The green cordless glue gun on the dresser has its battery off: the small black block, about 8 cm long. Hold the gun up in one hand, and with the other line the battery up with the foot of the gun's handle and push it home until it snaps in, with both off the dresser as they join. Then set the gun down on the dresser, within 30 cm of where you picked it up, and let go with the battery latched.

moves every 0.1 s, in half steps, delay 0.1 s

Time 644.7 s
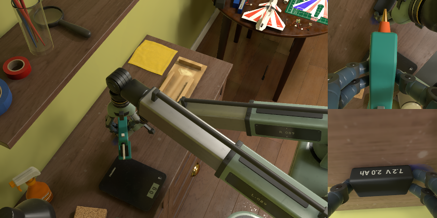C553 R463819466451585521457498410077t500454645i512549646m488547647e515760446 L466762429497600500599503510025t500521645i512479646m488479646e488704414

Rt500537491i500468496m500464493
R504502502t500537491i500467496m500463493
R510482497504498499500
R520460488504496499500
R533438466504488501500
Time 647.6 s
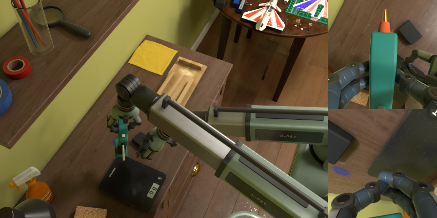C553 R480801426445583495510500400000t500501642i512503645m488503645e538744425 L466762429484598510598515511025t500521645i512479646m488479646e496705408

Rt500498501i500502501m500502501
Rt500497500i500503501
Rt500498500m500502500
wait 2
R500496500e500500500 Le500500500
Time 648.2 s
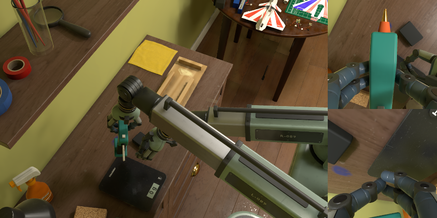C553 R480801426445583495510500400000t500497643i512506646m488505646e538744425 L466762429483598510598515511025t500521645i512479646m488479646e496705407

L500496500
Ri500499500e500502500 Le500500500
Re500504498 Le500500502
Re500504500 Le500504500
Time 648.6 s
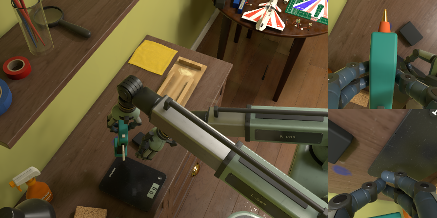C553 R480801426445583495510500400000t500497643i512506646m488505646e538745425 L466762429483598510598515511025t500521645i512479646m488479646e496705408

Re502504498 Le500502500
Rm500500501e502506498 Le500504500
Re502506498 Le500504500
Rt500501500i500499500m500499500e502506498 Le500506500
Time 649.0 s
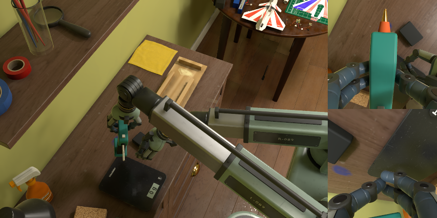C553 R480801426445583495510500400000t500496643i512506646m488505646e538746425 L466762429483598510598515511025t500521645i512479646m488479646e496706408

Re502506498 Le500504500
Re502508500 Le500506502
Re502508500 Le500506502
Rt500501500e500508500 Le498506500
